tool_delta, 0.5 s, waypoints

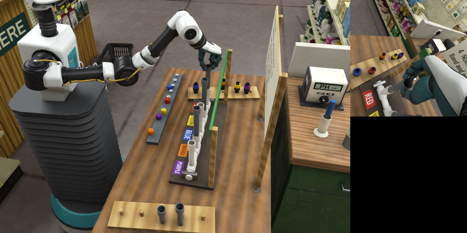R 116 664 1077, 0 100 0, 89 0 45, 19, tips 15 27 124, 24 61 125, 6 61 125, -10 43 56, -22 42 51. Base. Camera 906, -2 65 76, 100 3 0

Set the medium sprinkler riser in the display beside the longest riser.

R500499504500500500485t500514496i498490497m500495499r500500500l500500500 B500500500
